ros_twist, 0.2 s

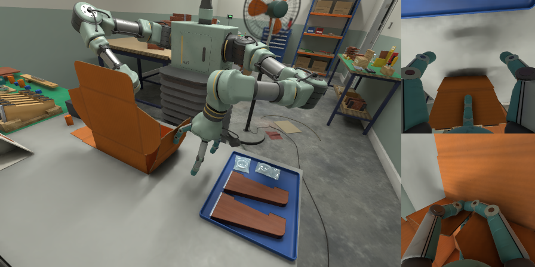R 517 -120 12, 55 3 -83, -73 50 -46, 4, tips 0 -13 147, 4 -4 142, -10 -3 145. L 504 258 98, 6 -27 -96, 87 49 -9, 130, tips 0 73 147, 63 -37 146, -63 -36 147. Base. Camera 917 475 476, -75 -37 -55, -49 87 8

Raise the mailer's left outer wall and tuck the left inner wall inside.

right_twist: {linear: {x: 0.000, y: 0.000, z: 0.000}, angular: {x: 0.00, y: 0.00, z: 0.00}}
right_gripper: {position: 0.000}
right_thumb: {thumb_x: 0.000, thumb_y: 0.000, thumb_z: 0.000}
right_index: {index_x: 0.000, index_y: 0.000, index_z: 0.000}
right_middle: {middle_x: 0.000, middle_y: 0.000, middle_z: 0.000}
left_twist: {linear: {x: 0.002, y: -0.034, z: 0.010}, angular: {x: -0.05, y: 0.01, z: 0.00}}
left_gripper: {position: 0.114}
left_thumb: {thumb_x: 0.000, thumb_y: -0.033, thumb_z: 0.006}
left_index: {index_x: -0.047, index_y: 0.028, index_z: 0.007}
left_middle: {middle_x: 0.050, middle_y: 0.024, middle_z: 0.010}
cmd_vel: {linear: {x: 0.000, y: 0.000}, angular: {z: 0.00}}
